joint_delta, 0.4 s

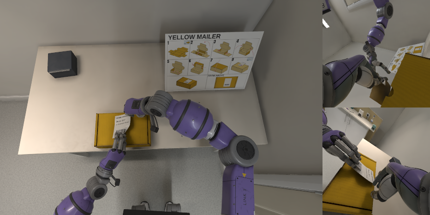R joints 111 20 -80 82 87 -59 -16, 565 62 939, 6 -2 -100, 27 96 0, 16, tips 15 31 124, 21 62 125, 4 62 126, -12 63 121. L joints 22 49 -31 126 77 24 -77, 475 121 929, 95 -16 -26, -12 58 -81, 0, tips 15 -44 124, 21 -50 126, 4 -46 124, -11 -44 120. Torso joints 388. Base. Camera 328 -24 1721, 32 -3 -95, -5 -100 1

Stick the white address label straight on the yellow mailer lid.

R486398469413469538516501t500500500i500500500m500499500 L518509459470417554558500t509481491i498518492m500508495r500500500 B500500500
